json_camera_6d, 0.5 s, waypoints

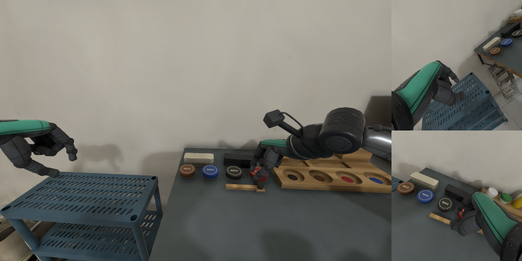R 168 117 415, -35 85 40, 9 -40 91, 10, tips 15 29 124, 15 64 125, 6 43 74, -10 40 66, -21 39 59. L -289 71 315, 20 79 58, -25 61 -75, 14, tips 15 -26 124, 15 -68 125, 6 -43 74, -10 -40 66, -21 -39 60. Base. Head 6 10. Camera 343, -2 -92 -40
{"right": {"position": [0.168, 0.117, 0.415], "rotation": [-0.934, -0.351, -0.067, 0.085, -0.400, 0.913], "gripper": 0.010, "thumb": [0.015, 0.029, 0.124], "index": [0.015, 0.064, 0.125], "middle": [0.006, 0.043, 0.074], "ring": [-0.010, 0.040, 0.066], "little": [-0.021, 0.039, 0.059]}, "left": {"position": [-0.289, 0.071, 0.315], "rotation": [0.947, 0.000, -0.321, -0.254, 0.612, -0.749], "gripper": 0.014, "thumb": [0.015, -0.026, 0.124], "index": [0.015, -0.068, 0.125], "middle": [0.006, -0.043, 0.074], "ring": [-0.010, -0.040, 0.066], "little": [-0.021, -0.039, 0.060]}, "base": [0.000, 0.000, 0.000], "head": [0.105, 0.174]}

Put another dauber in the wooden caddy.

{"right": {"position": [0.161, 0.149, 0.428], "rotation": [-0.931, -0.358, -0.064, 0.091, -0.398, 0.913], "gripper": 0.010, "thumb": [0.015, 0.029, 0.124], "index": [0.015, 0.064, 0.125], "middle": [0.006, 0.043, 0.074], "ring": [-0.010, 0.040, 0.066], "little": [-0.021, 0.040, 0.059]}, "left": {"position": [-0.289, 0.071, 0.315], "rotation": [0.947, 0.001, -0.321, -0.254, 0.612, -0.748], "gripper": 0.014, "thumb": [0.015, -0.026, 0.124], "index": [0.015, -0.068, 0.125], "middle": [0.006, -0.043, 0.074], "ring": [-0.010, -0.040, 0.066], "little": [-0.021, -0.039, 0.060]}, "base": [0.000, 0.000, 0.000], "head": [0.105, 0.175]}
